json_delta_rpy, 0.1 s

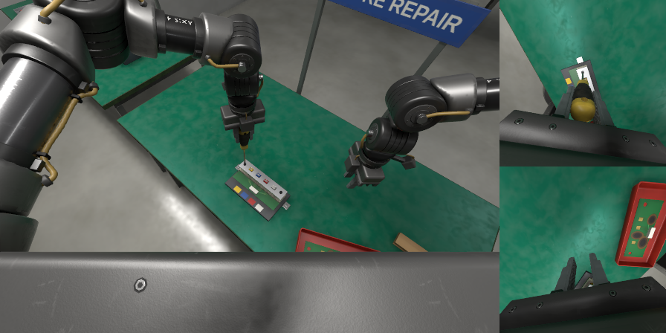R 397 -299 963, 0 0 -100, -100 0 0, 26. L 519 18 1012, 0 0 -100, 28 -96 0, 32. Base. Head 0 60. Camera 117 0 1527, 50 0 -87, 0 -100 0

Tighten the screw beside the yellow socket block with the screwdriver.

{"left": {"position": {"x": -0.1, "y": 0.1, "z": -0.5}, "rotation": {"roll": 0.1, "pitch": -0.1, "yaw": 11.9}, "grip": 0.00}}
